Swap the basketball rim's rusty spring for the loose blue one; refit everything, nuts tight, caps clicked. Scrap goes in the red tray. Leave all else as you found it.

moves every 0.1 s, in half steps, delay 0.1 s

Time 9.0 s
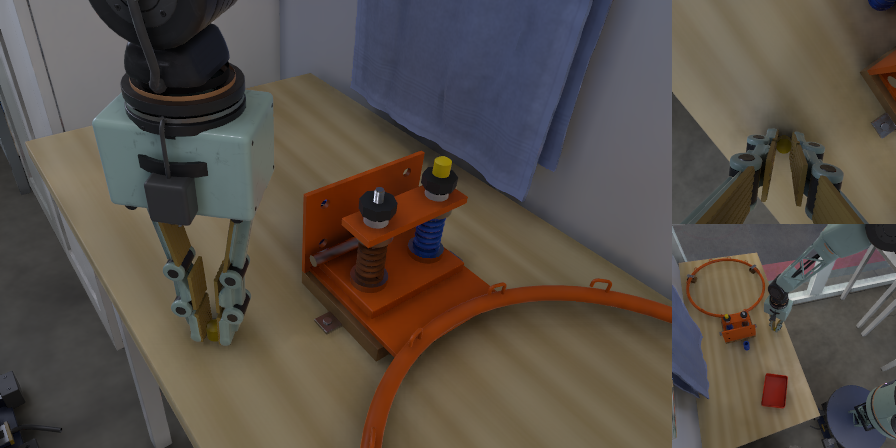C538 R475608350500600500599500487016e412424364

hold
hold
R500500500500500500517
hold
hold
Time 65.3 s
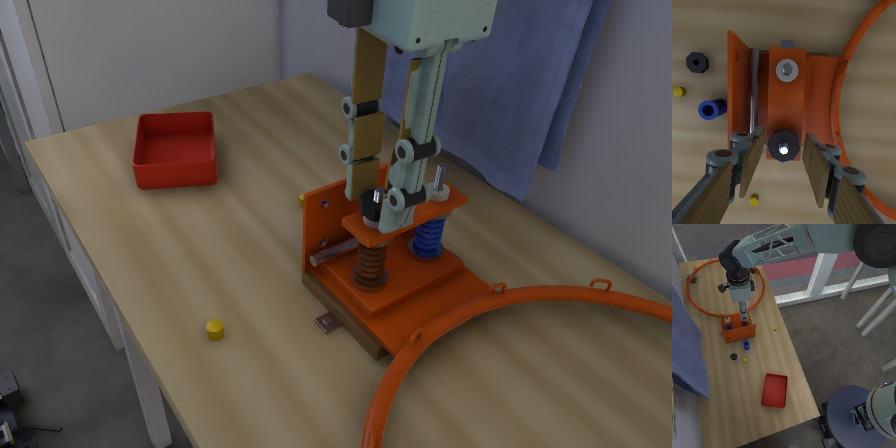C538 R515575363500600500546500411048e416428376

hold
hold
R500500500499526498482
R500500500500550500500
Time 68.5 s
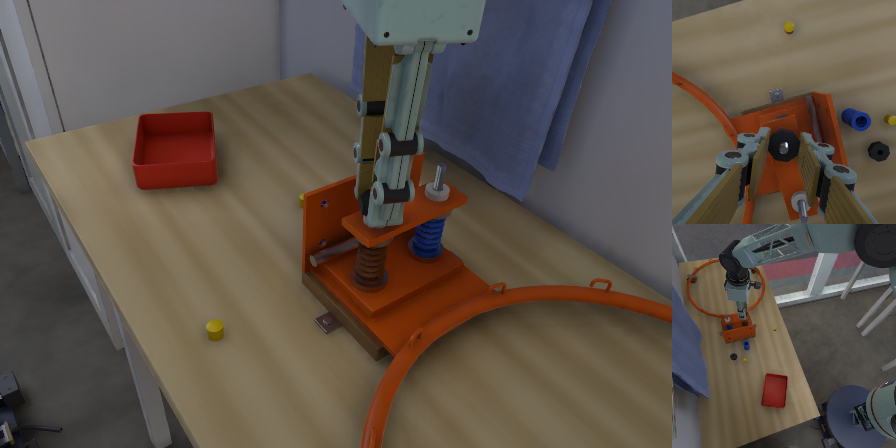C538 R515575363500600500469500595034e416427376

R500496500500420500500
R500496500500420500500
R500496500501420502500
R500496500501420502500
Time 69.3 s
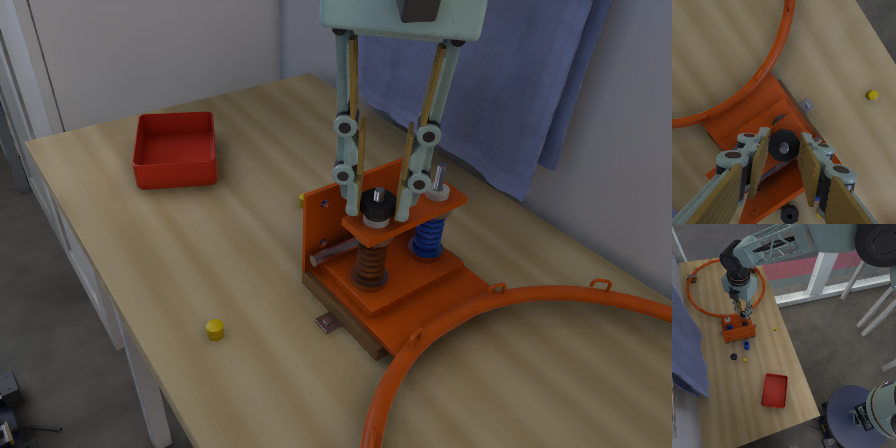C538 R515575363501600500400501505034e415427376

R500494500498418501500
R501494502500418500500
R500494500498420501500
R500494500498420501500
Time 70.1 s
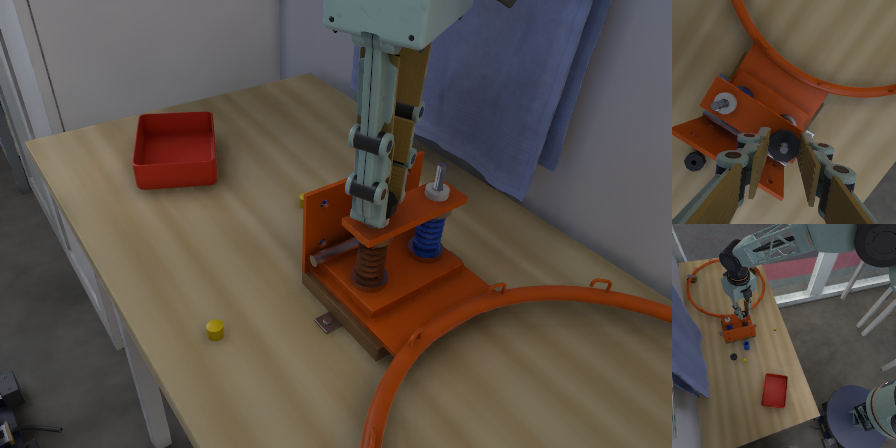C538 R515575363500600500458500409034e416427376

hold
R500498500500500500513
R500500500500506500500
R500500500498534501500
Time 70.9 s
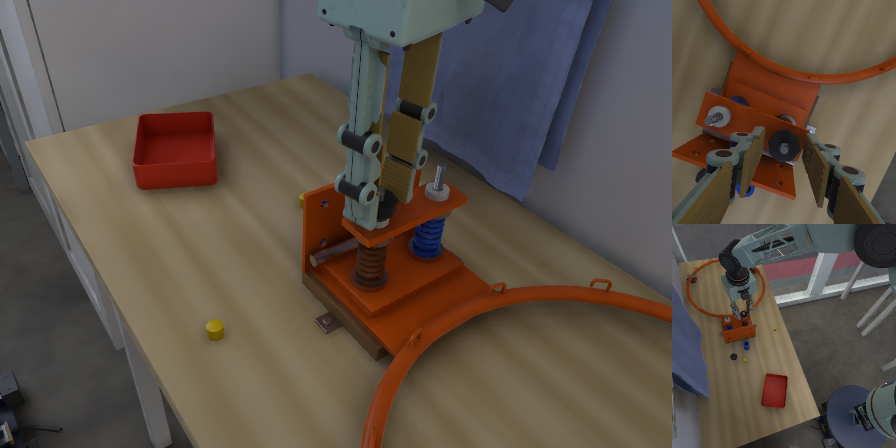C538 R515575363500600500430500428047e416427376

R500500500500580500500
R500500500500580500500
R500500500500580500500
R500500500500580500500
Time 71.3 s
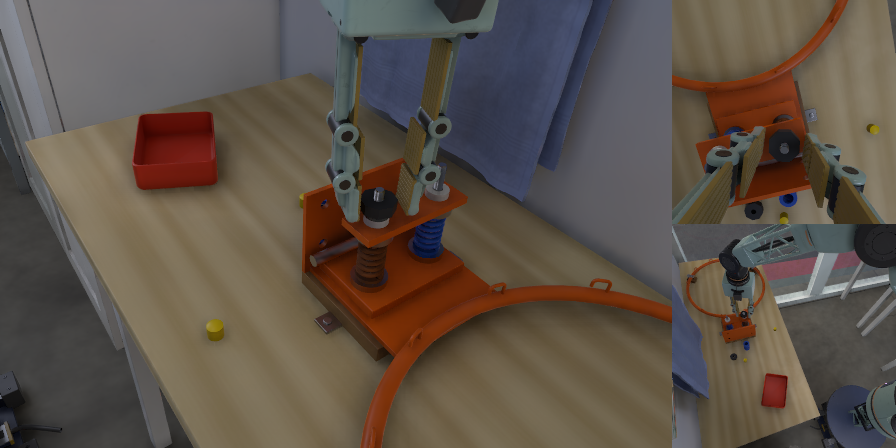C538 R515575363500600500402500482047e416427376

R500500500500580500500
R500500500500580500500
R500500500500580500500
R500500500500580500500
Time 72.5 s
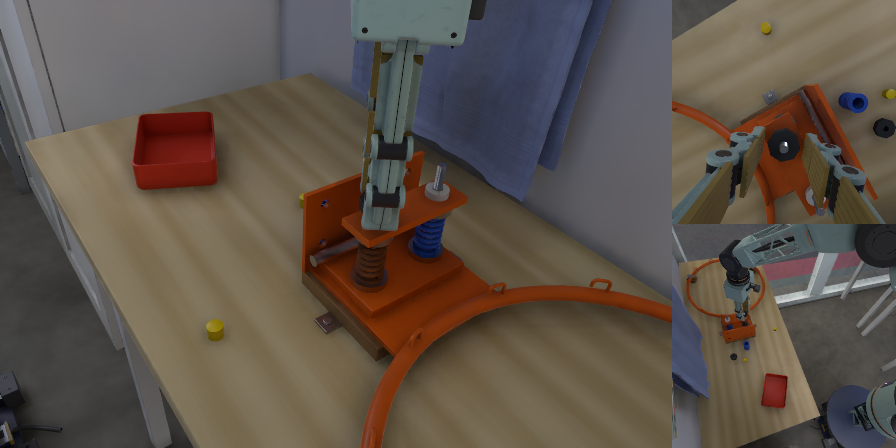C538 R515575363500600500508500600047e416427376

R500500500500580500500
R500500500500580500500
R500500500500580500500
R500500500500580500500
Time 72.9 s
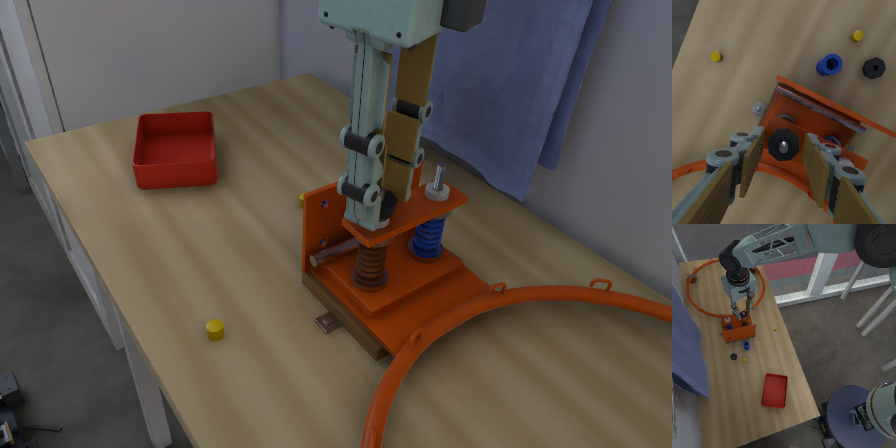C538 R515575363500600500564500577047e416427376

R500500500500580500500
R500500500500580500500
R500500500502580499500
R500500500502580499500
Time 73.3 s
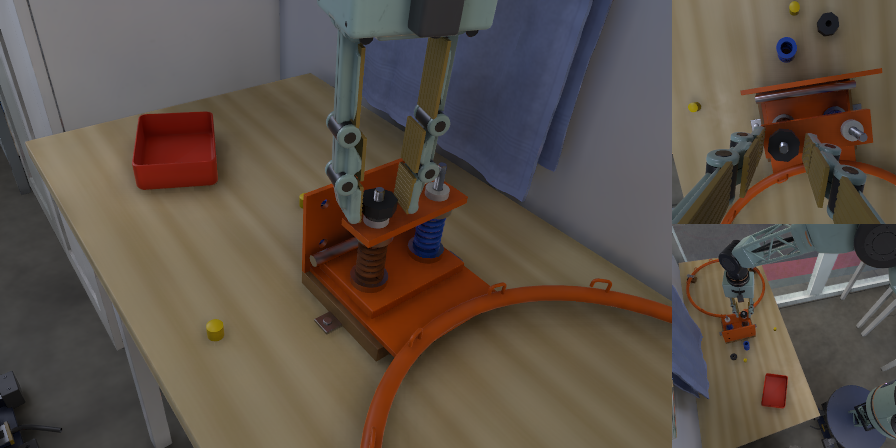C538 R515575363500600499596500527047e416427376

R500500500500582500500
R500500500500582500500
R500500500500580500500
R500500500500580500500
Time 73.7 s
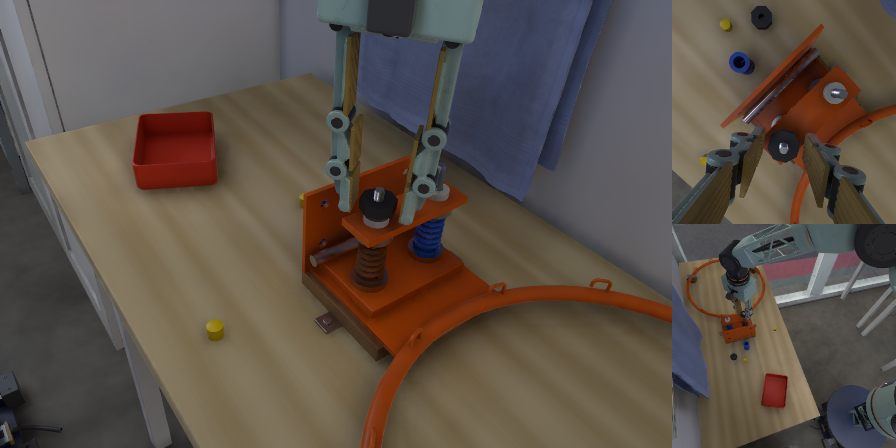C538 R515575364500600500594500466047e416427376

R500500500500580500500
R500500500500580500500
R500500500500574500500
R500500500500546500500
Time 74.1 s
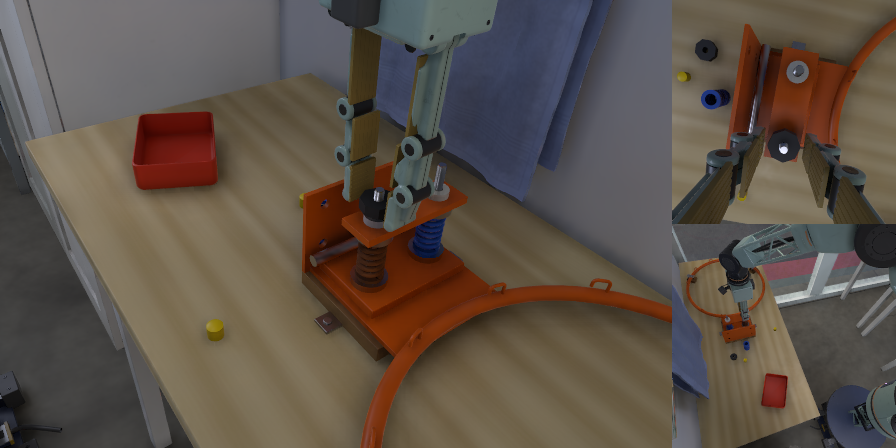C538 R515575363500600500558500418047e416427376

R500500500500516500500
hold
hold
R500500500500498500482
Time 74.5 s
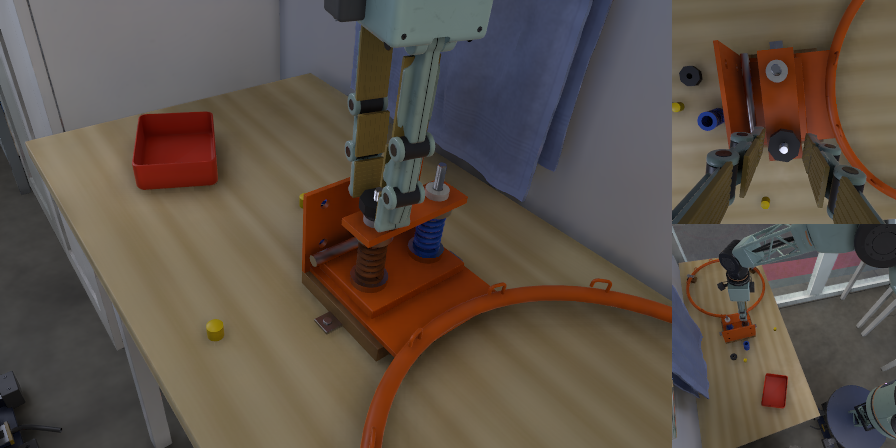C538 R515575363500600500540500408047e416427376

hold
hold
hold
R500500500500494500500
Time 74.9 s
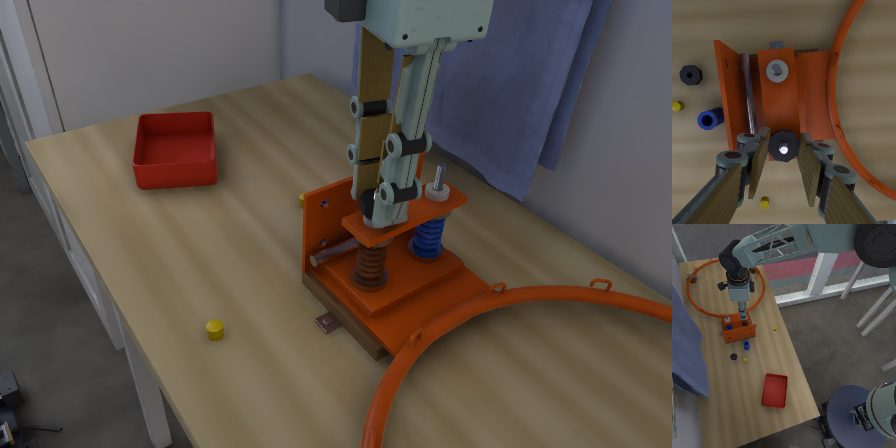C538 R515575363500600500540500408034e416427376

R500500500500466500492
R500500500500436500500
R500500500500422500500
R500498500500420500500
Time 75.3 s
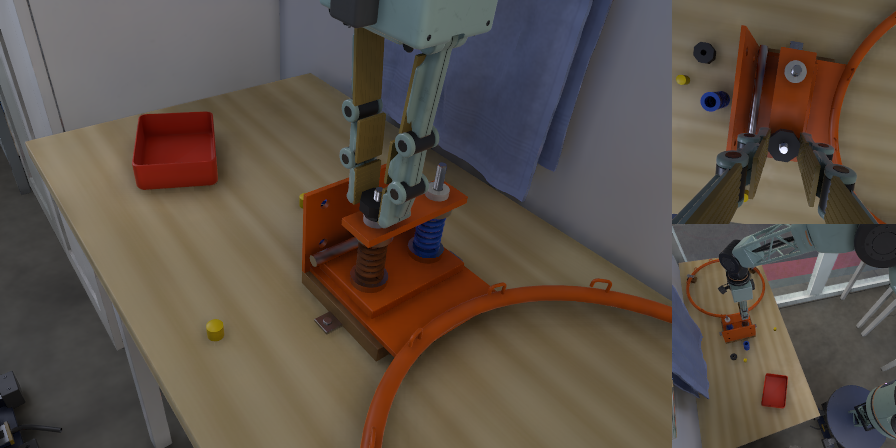C538 R515575363500600500567500426034e416427376

R500498500500420500500
R500498500500420500500
R500498500500420500500
R500498500500420500500
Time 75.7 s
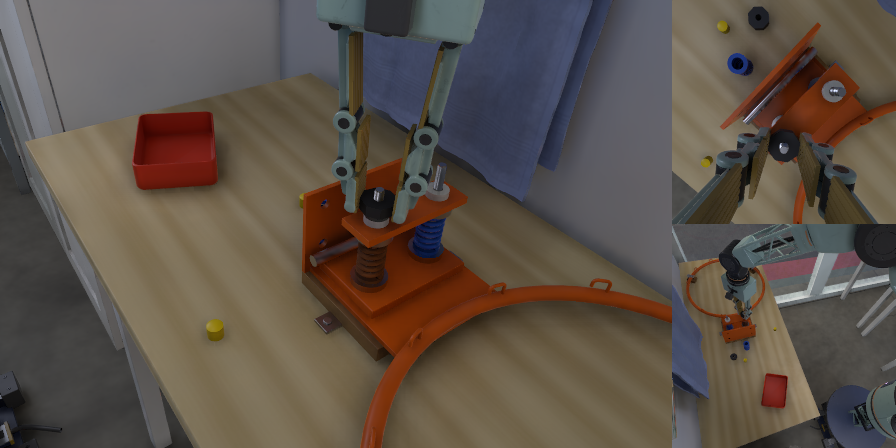C538 R515575363500600500598500478034e416427376

R500498500500420500500
R500498500500418500500
R500498500500418500500
R500498500500420500500
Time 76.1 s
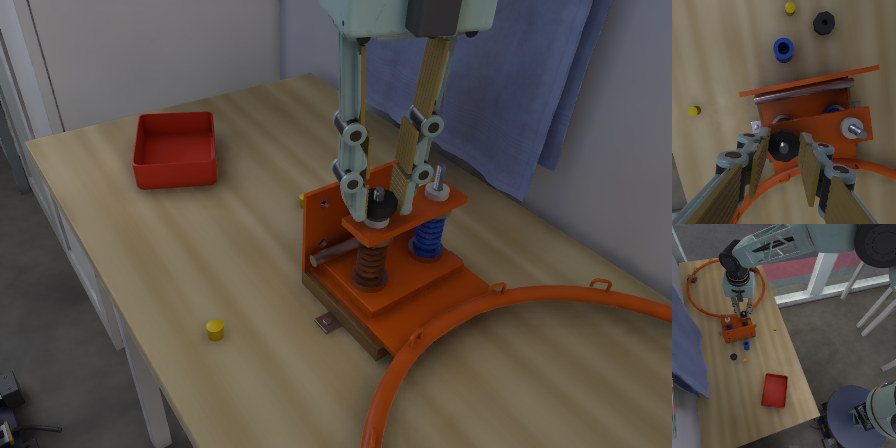C538 R515575363500600500592500538034e416427376

R502498499500420500500
R502498499500420500500
R502498499500420500500
R502496499500420500500
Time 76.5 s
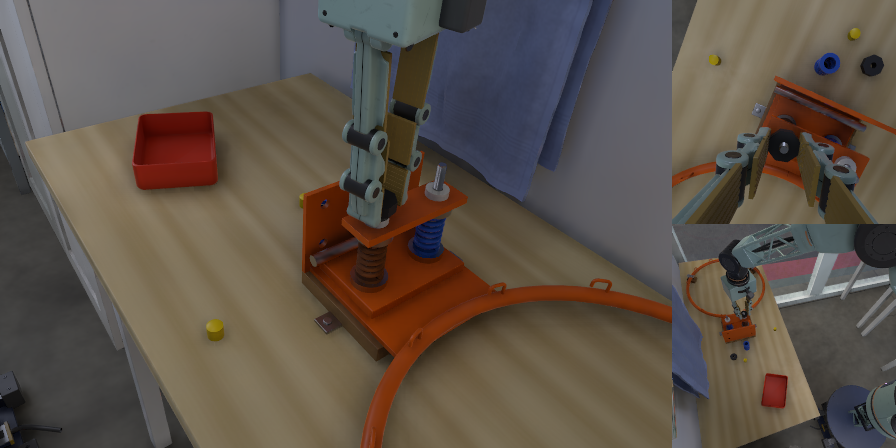C538 R515575363500600500554500584034e416427376

R502496499500420500500
R502496499500418500500
R502496499500418500500
R502496499500420500500
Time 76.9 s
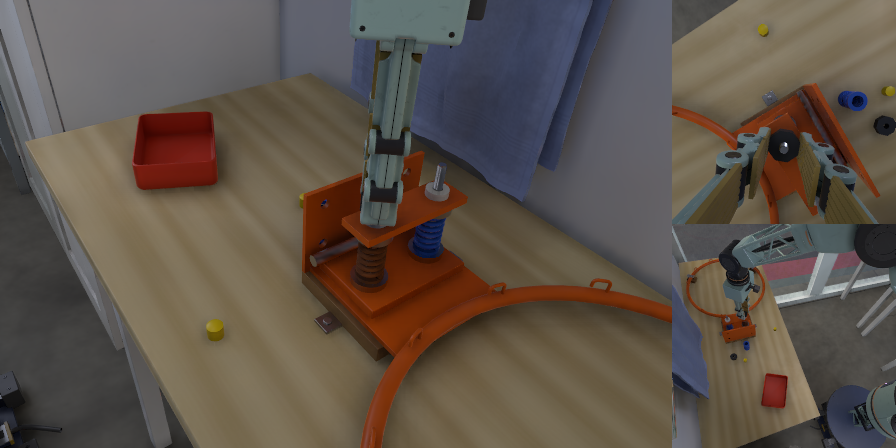C538 R515575363500600500496500600034e416427376

R502496499500420500500
R502496499500420500500
R502496499500420500500
R500496500500420500500
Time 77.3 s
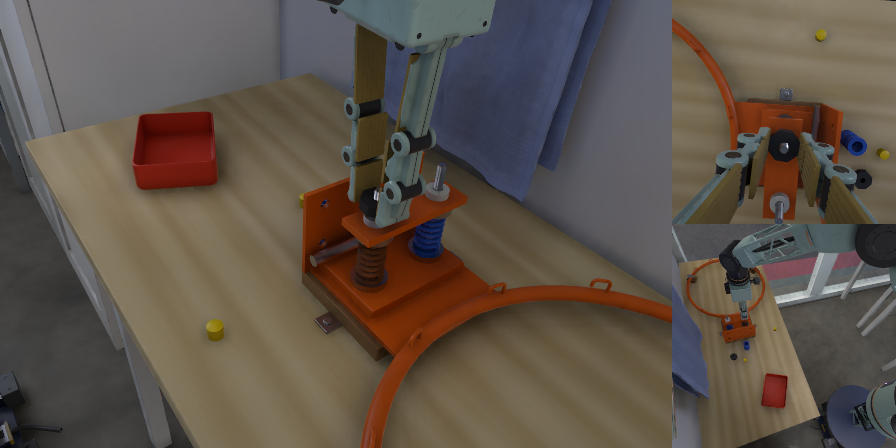C538 R515575363500600500440500580034e415427376

R500496500501418502500
R500496500501418502500
R500494500500420500500
R500494500500420500500
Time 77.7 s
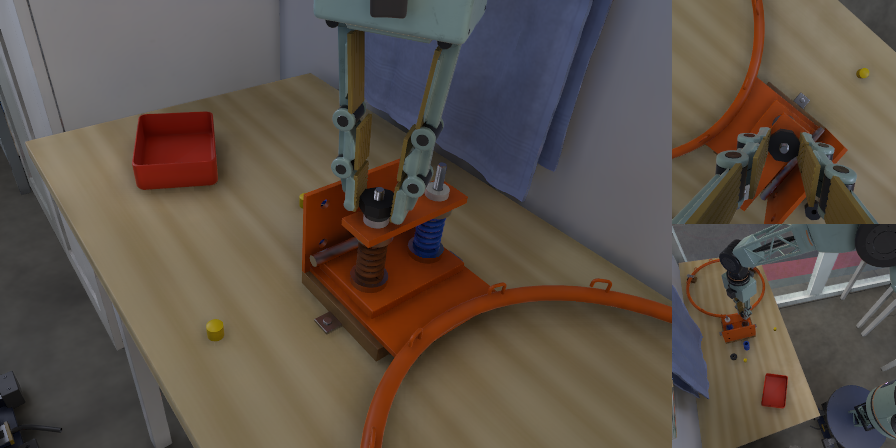C538 R515574363500600500405500530034e415427376

R501494502501420502500
R500494500500420500500
R500494500498420501500
R500494500498420501500
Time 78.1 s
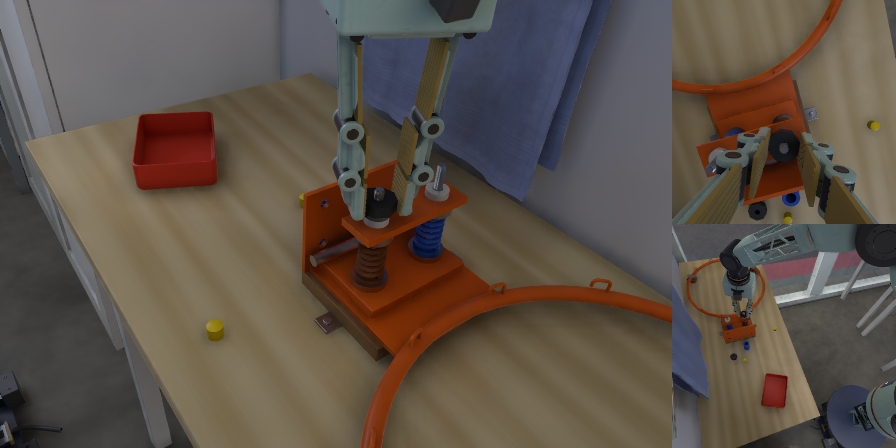C538 R515574363500600500404500471034e415427376

R500494500500420500500
R500494500500418500500
R500494500498418501500
R501494502498426501500
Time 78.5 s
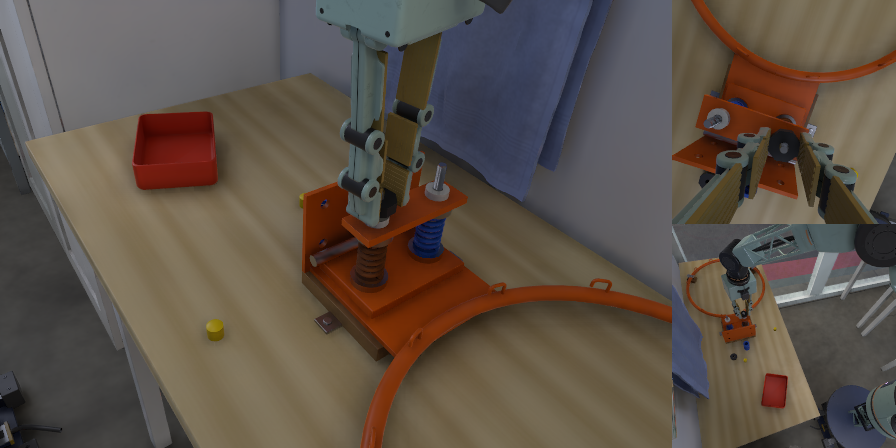C538 R515574363500600500439500421034e416427376

R500494500500454500500
hold
R500494500
hold
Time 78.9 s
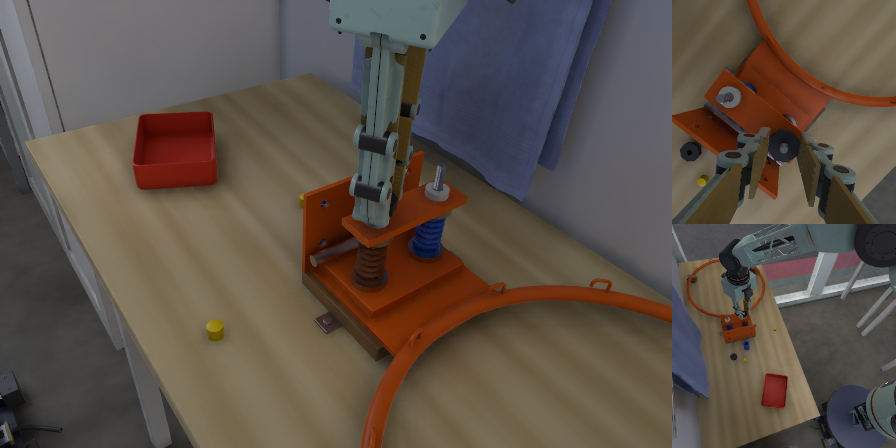C538 R515574363500600500463500407034e416427376

R500494500499500498513
R500496500
R500500500500506500500
R498508501501534502500
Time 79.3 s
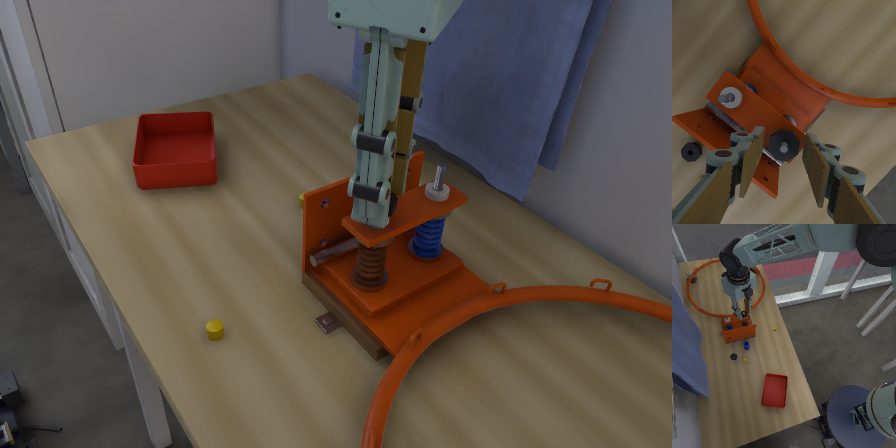C538 R515573363501600500463500407047e415427376

R498506501501564502500
R500500500500578500500
R502500499498580501500
R500500500498582501500
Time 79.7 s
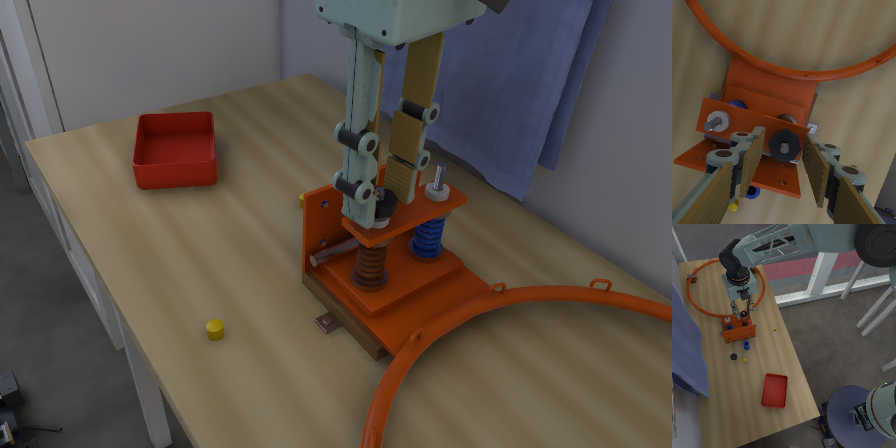C538 R515574363500600500425500434047e416427376

R500500500500582500500
R500500500500580500500
R500500500500580500500
R500500500500580500500
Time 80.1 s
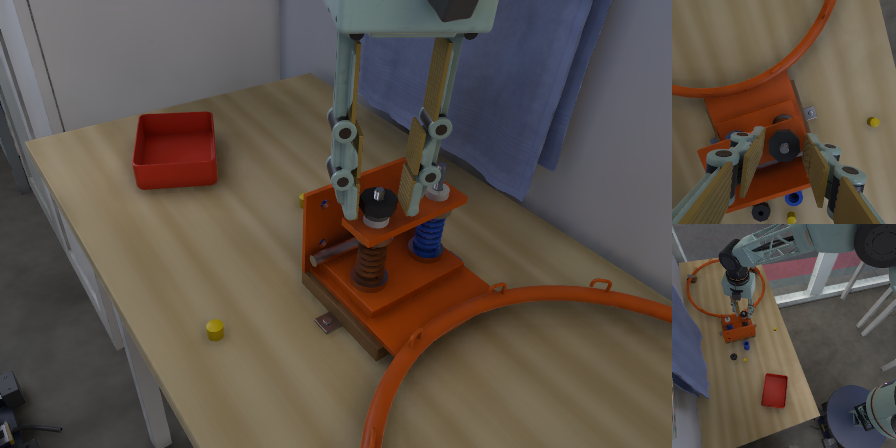C538 R515574363500600500401500489047e416427376

R500498500500580500500
R500500500500580500500
R500500500500580500500
R500500500500580500500
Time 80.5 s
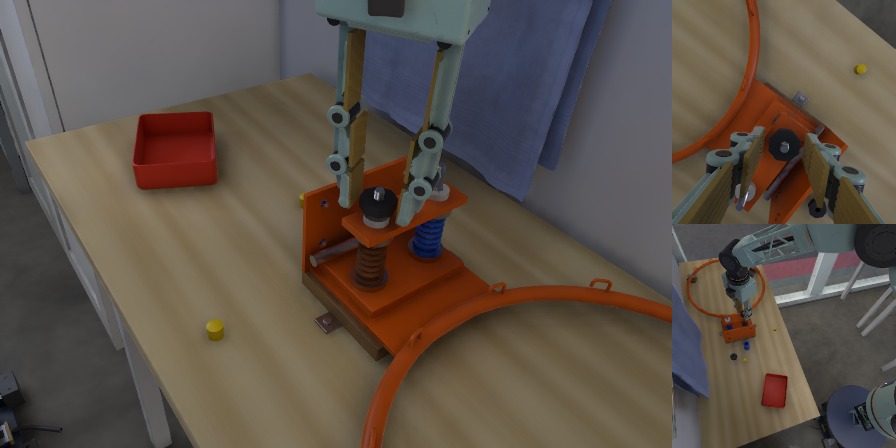C538 R515574363500600500412500548047e416427376

R500500500500580500500
R500500500500580500500
R500500500500580500500
R500500500500580500500
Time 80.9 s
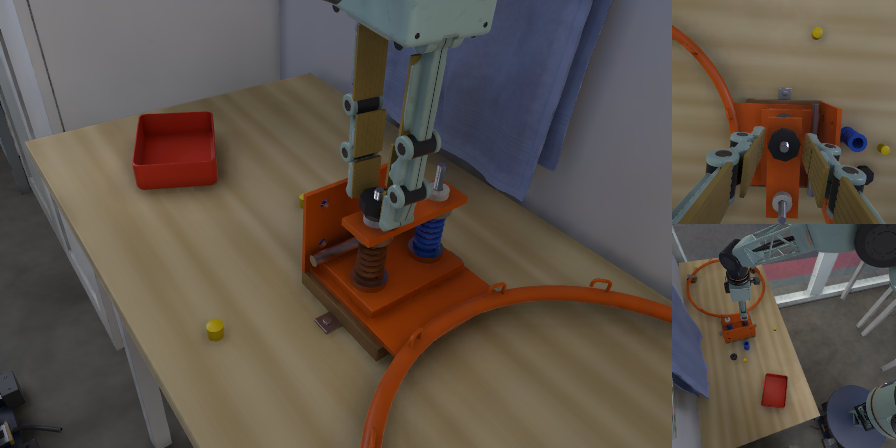C538 R515574363500600500456500590047e416427376

R500500500500580500500
R500500500500582500500
R500500500500582500500
R500500500500580500500
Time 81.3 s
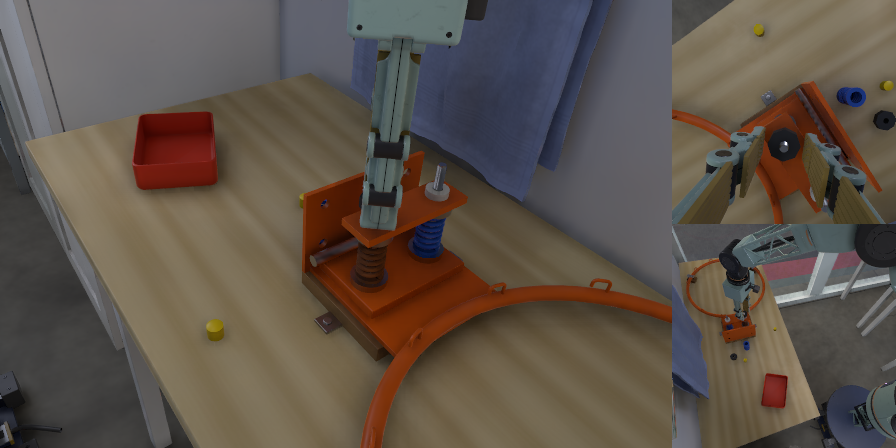C538 R515574363500600500516500599047e416427376

R500500500500580500500
R500500500500580500500
R500500500500580500500
R500500500500580500500
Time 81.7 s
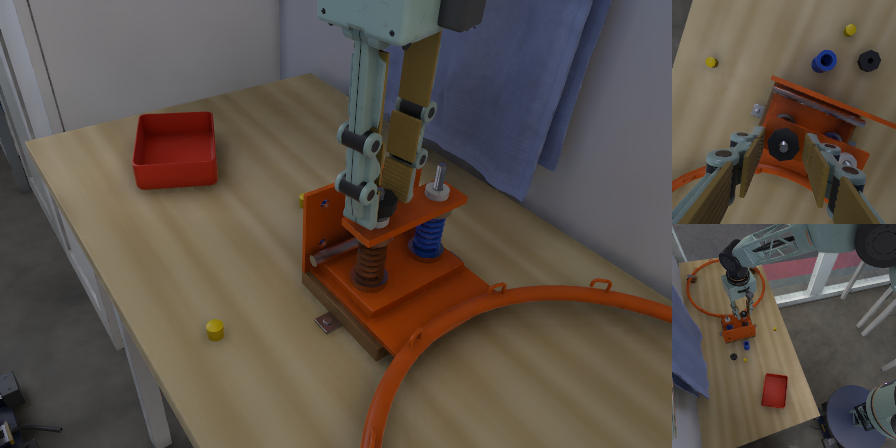C538 R515574363500600500569500572047e416427376

R500500500500580500500
R500500500500580500500
R500500500500580500500
R500500500500580500500
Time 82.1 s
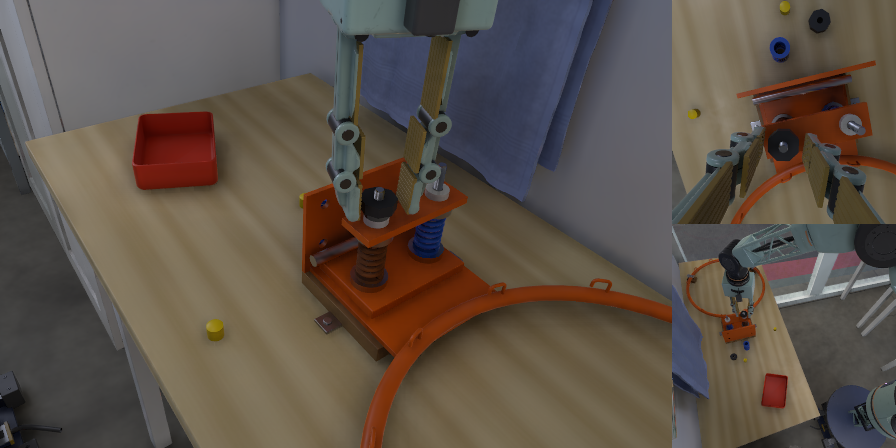C538 R515574363500600500598500519047e416427376

R500500500500580500500
R500500500500580500500
R500500500500580500500
R500500500500580500500
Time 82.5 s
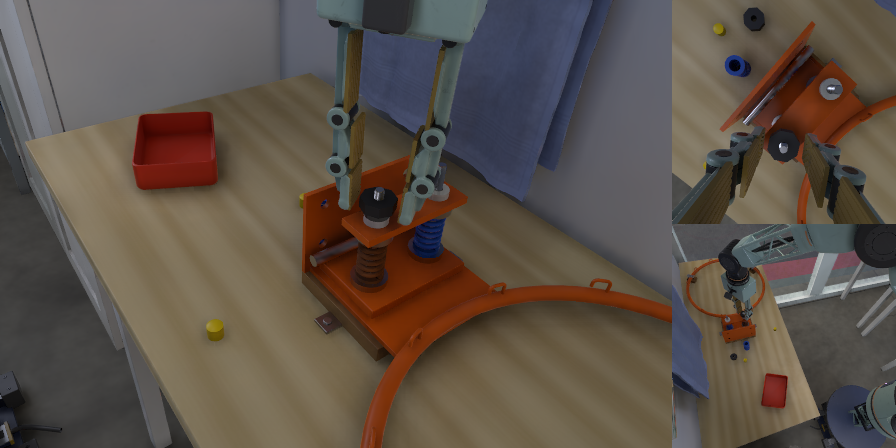C538 R515574363500600500591500460047e416427376

R500500500500580500500
R500500500500580500500
R500500500500576500500
R500500500499546498500
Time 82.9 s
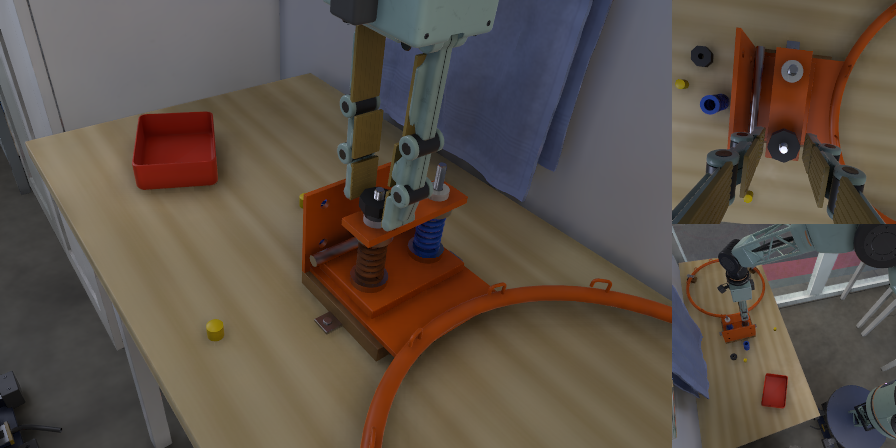C538 R515574363500600500552500415047e416428376

R500500500499516498500
hold
hold
R500500500501498502482
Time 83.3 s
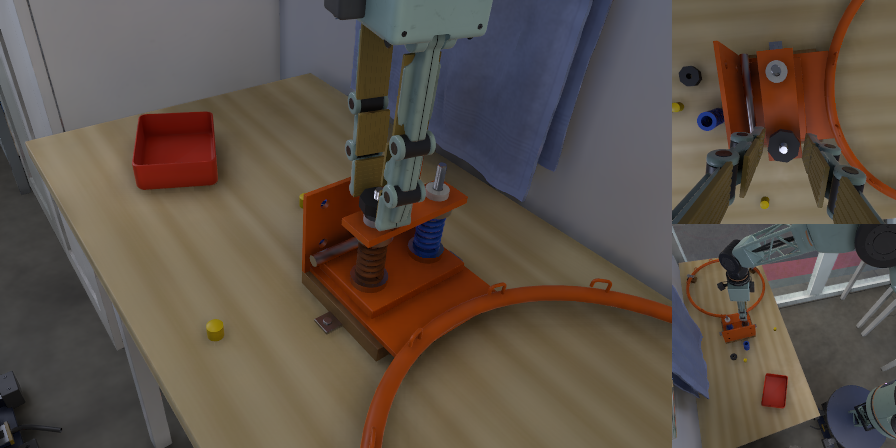C538 R515574363500600500540499408047e416427376

hold
R500500500500500500500
hold
hold
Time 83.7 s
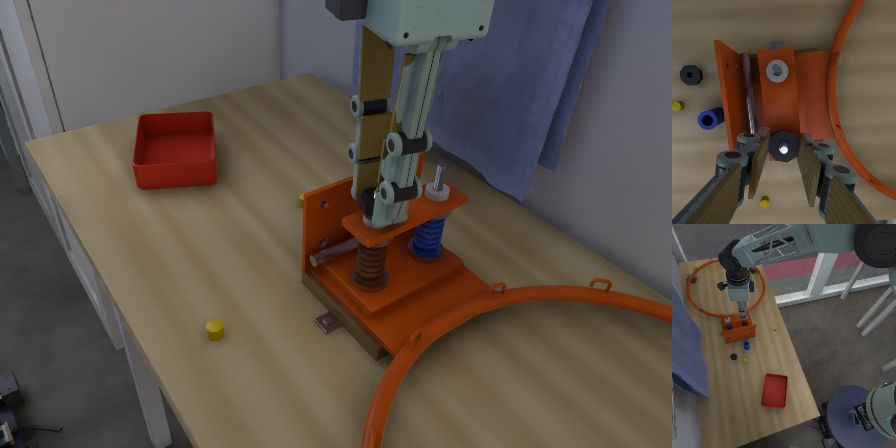C538 R515574363500600500540500408034e416427376

hold
R500498500500494500492
R500498500500466500500
R500498500500436500500
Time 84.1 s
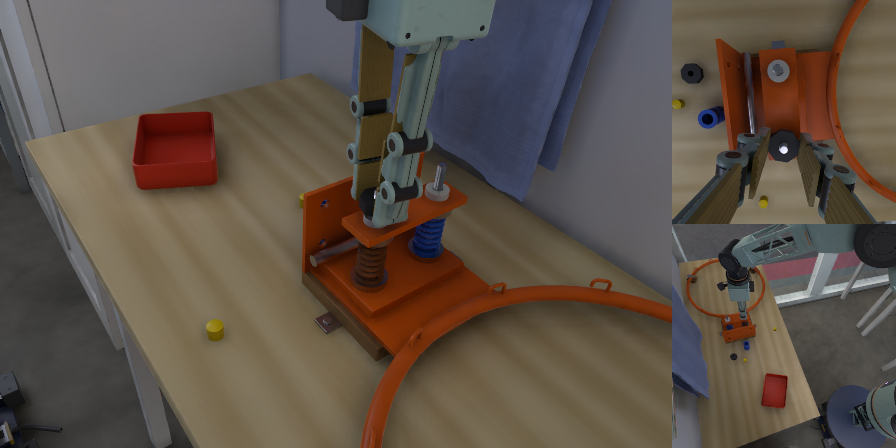C538 R515574363500600500544500410034e416428376

R500498500500422500500
R500498500500420500500
R500498500500420500500
R500498500500420500500
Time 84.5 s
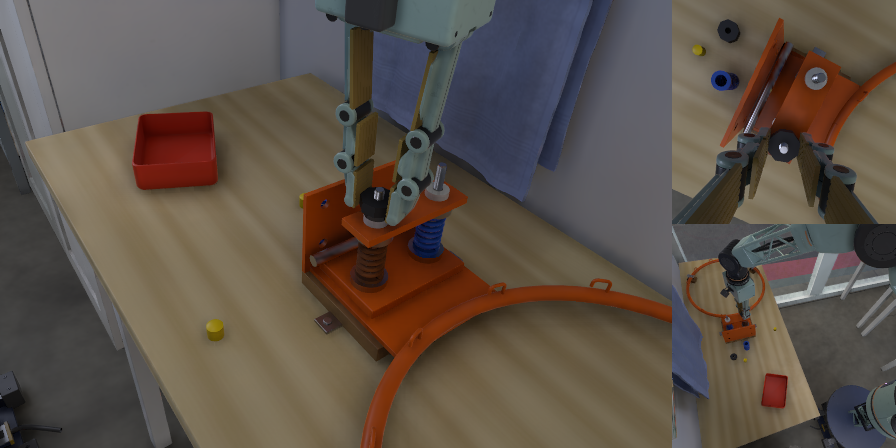C538 R515574363500600500586500450034e416427376

R500498500500420500500
R500498500500420500500
R500498500500420500500
R502498499500420500500
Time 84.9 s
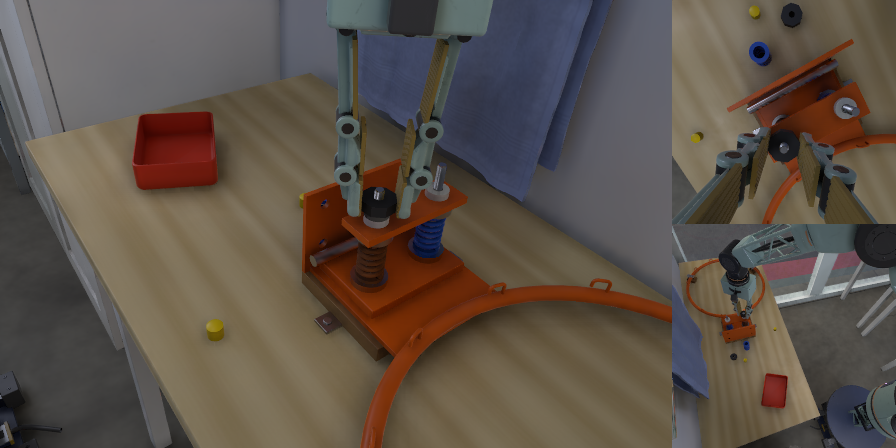C538 R515574364500600500600500508034e416427376

R502496499500420500500
R502496499500418500500
R502496499500418500500
R502496499500420500500
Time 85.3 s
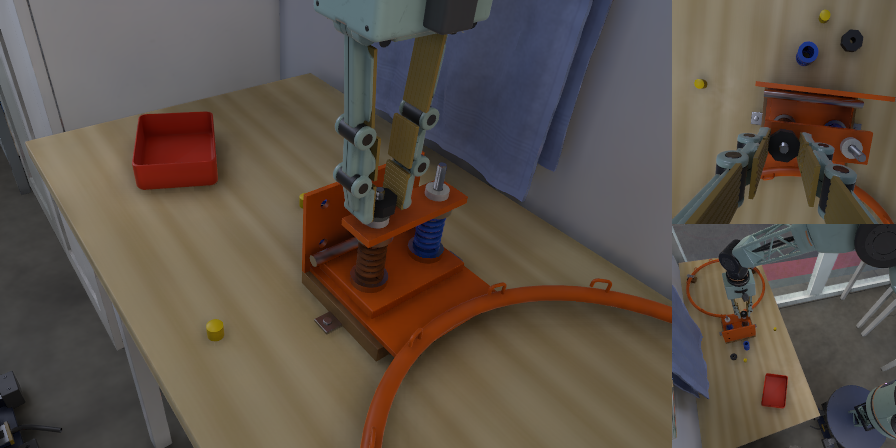C538 R515574363500600500577500564034e416427376

R502496499500420500500
R502496499500420500500
R502496499500420500500
R502496499500420500500
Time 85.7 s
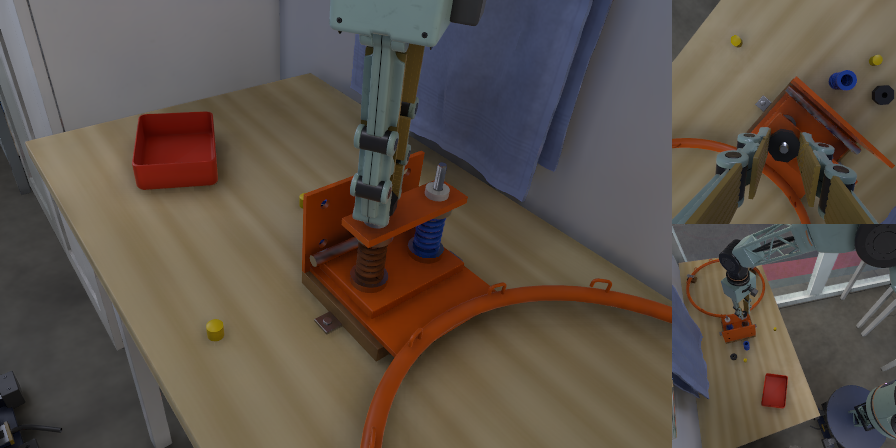C538 R515574363500600500526500596034e415427376

R502496499500420500500
R502496499500420500500
R502496499500418500500
R503496501500418500500
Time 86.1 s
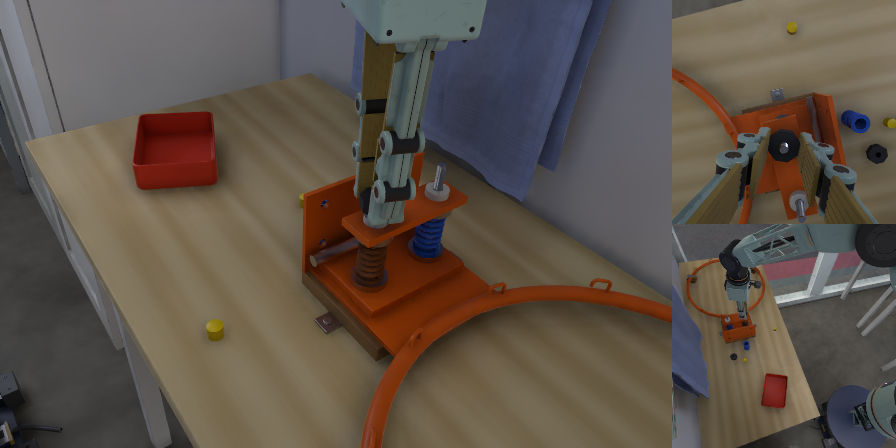C538 R515574363500600500466500594034e415427376

R503494501500420500500
R501494502500420500500
R500494500500420500500
R500494500500420500500
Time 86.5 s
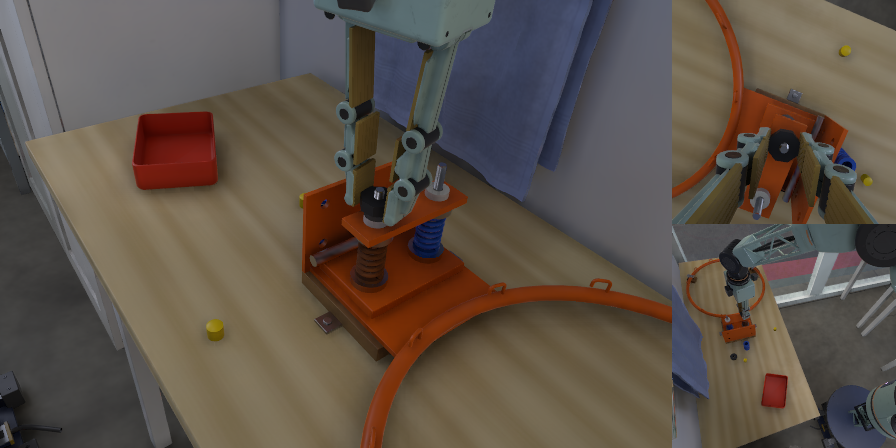C538 R515574363500600500418500558034e415427376

R500494500500420500500
R501494502500420500500
R501494502500418500500
R501494502500418500500
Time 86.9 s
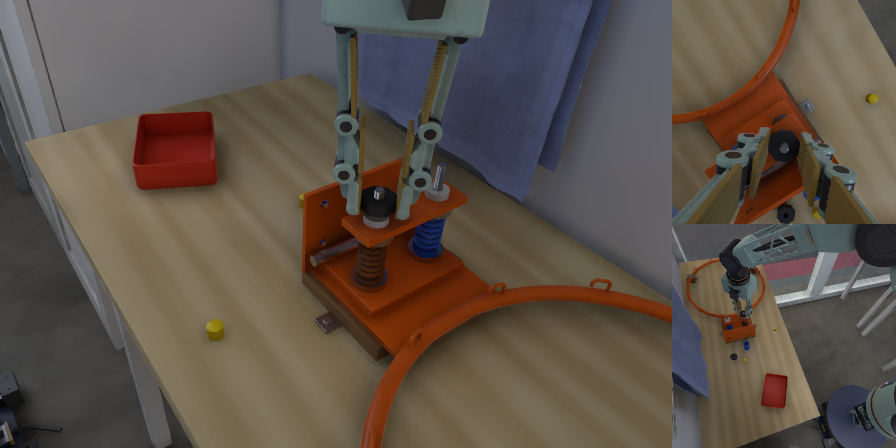C538 R515574363500600500400500501034e415427376

R500494500500420500500
R500494500500420500500
R500494500500420500500
R501494502500420500500
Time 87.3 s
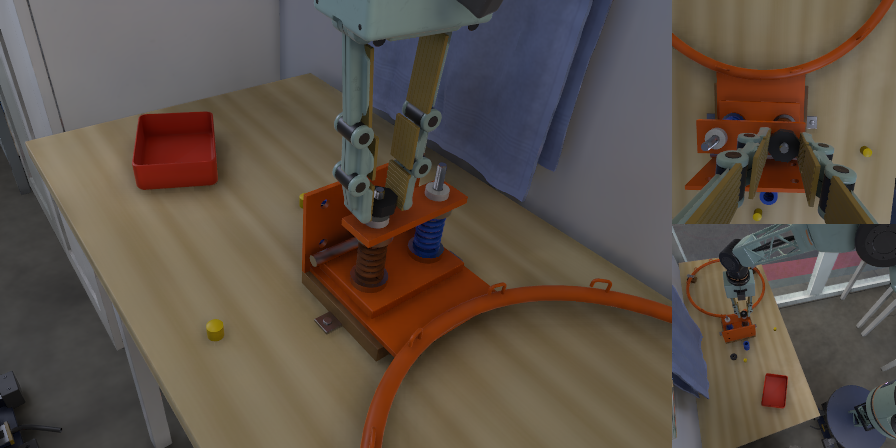C538 R515574363500600500418500443034e415427376

R500494500500420500500
R500500500500426500500
R500502500500452500500
hold
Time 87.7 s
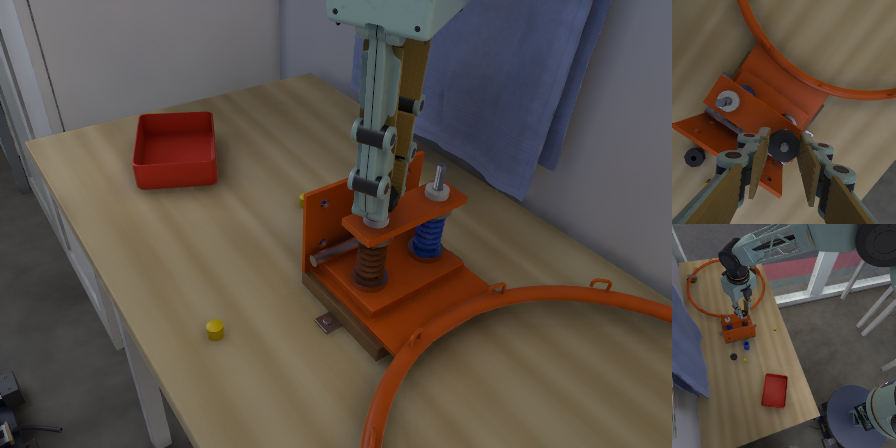C538 R515573363500600500461500408034e415427376

hold
hold
R500486500
R500472500
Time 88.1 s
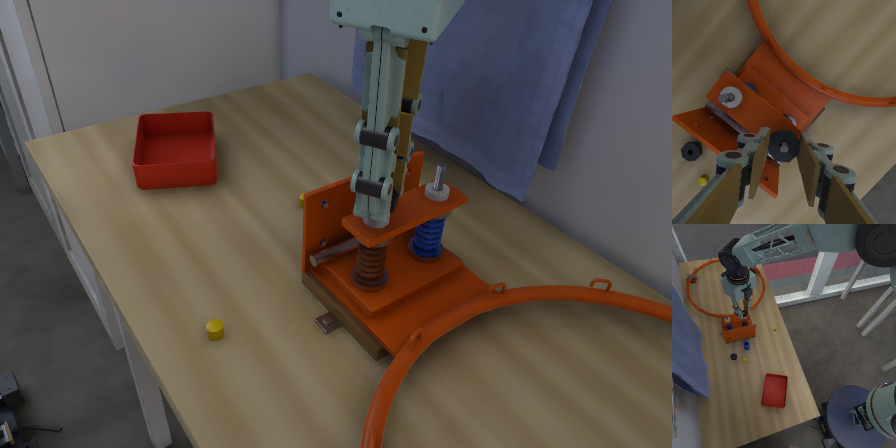C538 R515573363500600500464500407034e415427376

R497464499500502500500
R495468499500508500500
R479472489500522500500
R461478477501536502500
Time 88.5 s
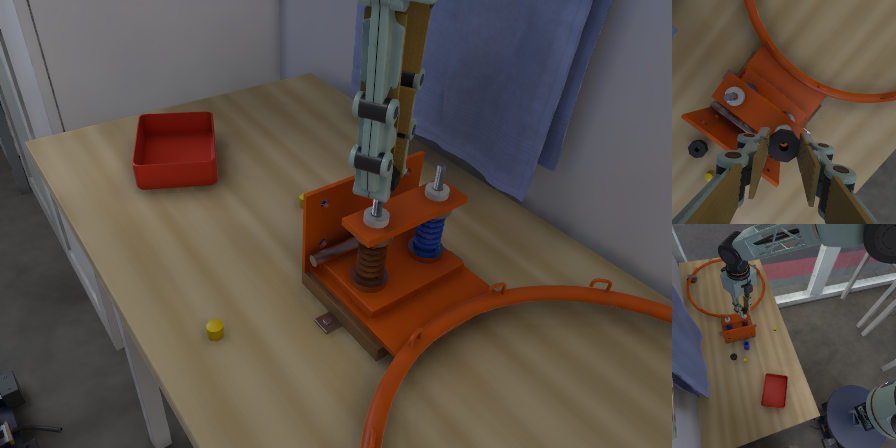C538 R514566363501600500459500409034e413423376

R443496466501540502500
R434516463501542502500
R433538465499542503500
R441560467499542503500
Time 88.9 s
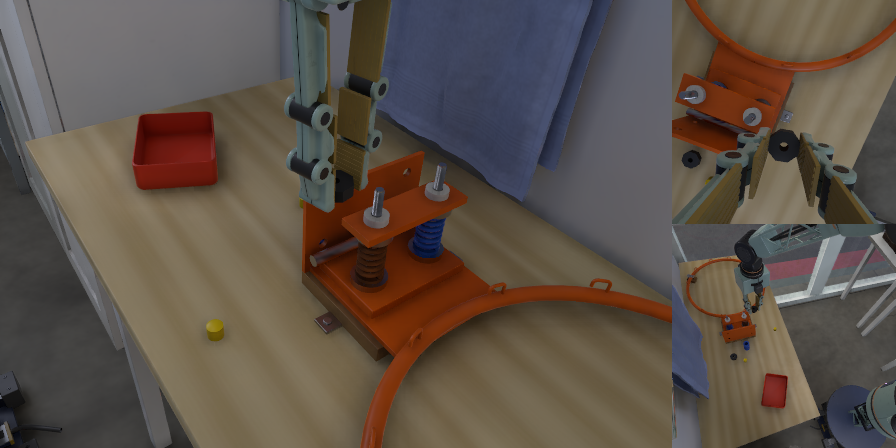C538 R502567356501600500433501426034e406415372

R454580474499542503500
R463592478499542503500
R475598485498542501500
R483598491498542501500
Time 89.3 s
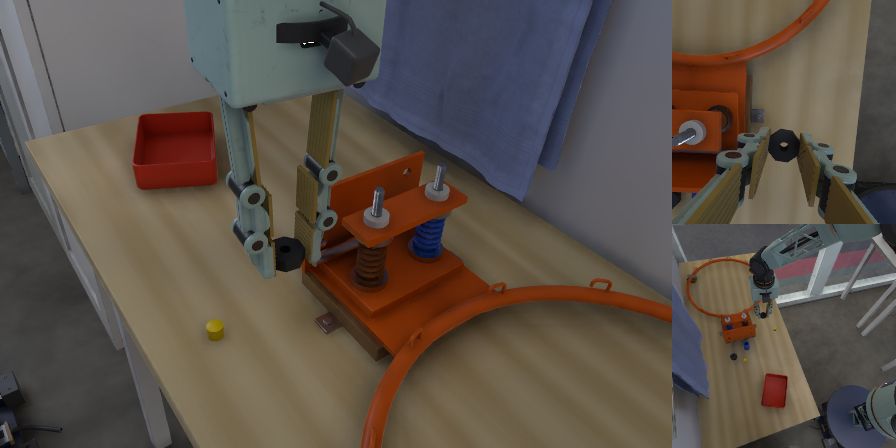C538 R492585350500600501413500451034e407418368

R488594495499542498500
R493588497499540498500
R497566499499532498500
R500542500499522498500
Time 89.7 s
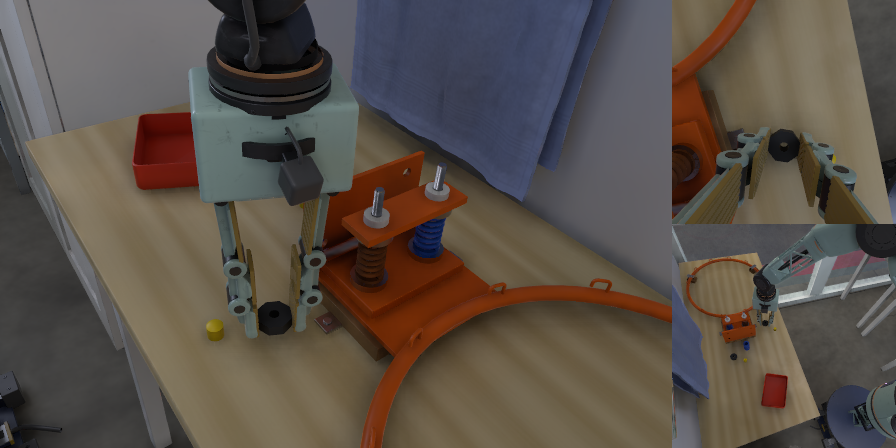C538 R490605349500600500402500479034e415429365

R498518501499512498500
hold
hold
hold
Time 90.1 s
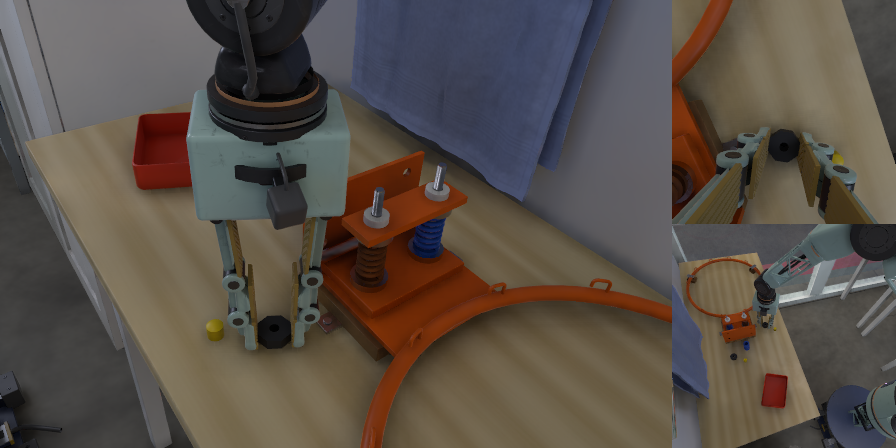C538 R490608349500600500401500487034e417432365

R500502500501498502513
hold
R500502500500500500500
hold
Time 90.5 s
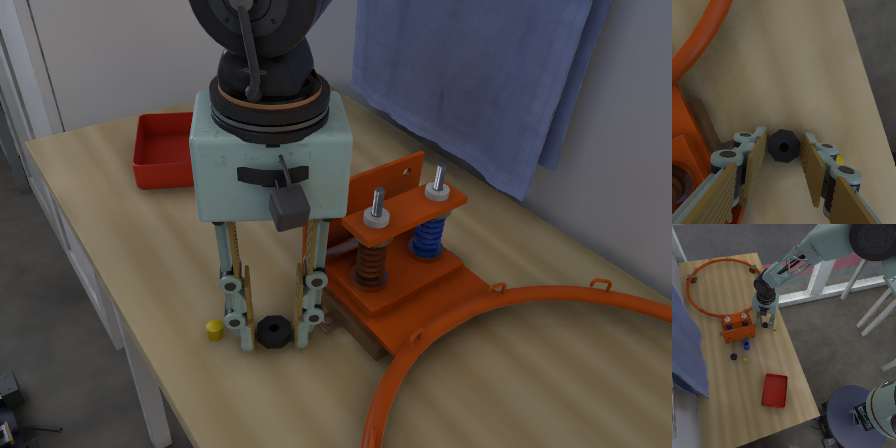C538 R490609349500600500401500487047e417432365

R500498500
hold
hold
hold
R500474500500502500511
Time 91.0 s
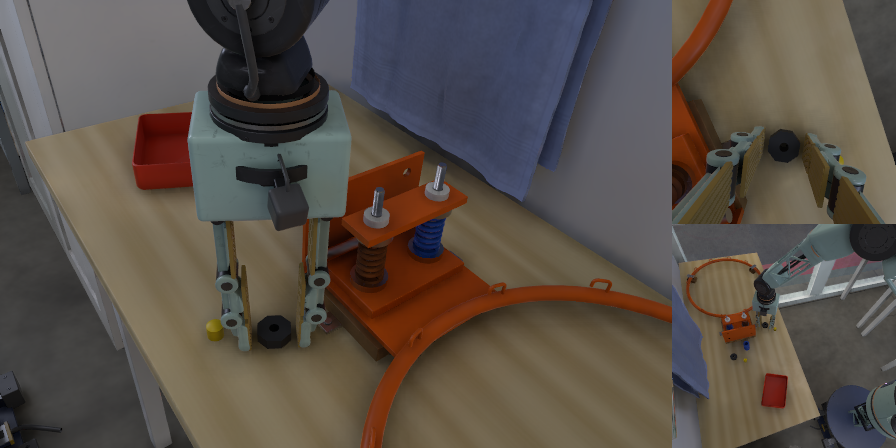C538 R490608349500600500401500487047e417432365

R500446500500506500500
R504416502500518500500
R508408505500528500500
R514398508501532502500
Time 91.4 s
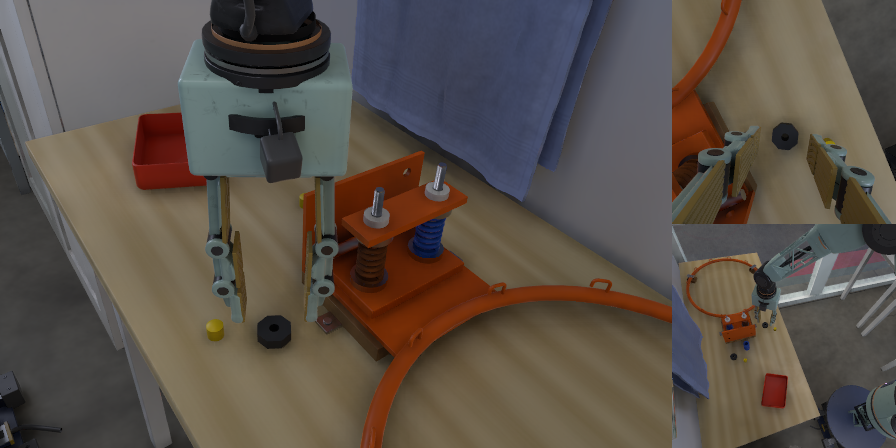C538 R491595350501600500400501496058e413426366

R522398513501534502500
R532402518501534502500
R538406524501534502500
R548412530501534502500
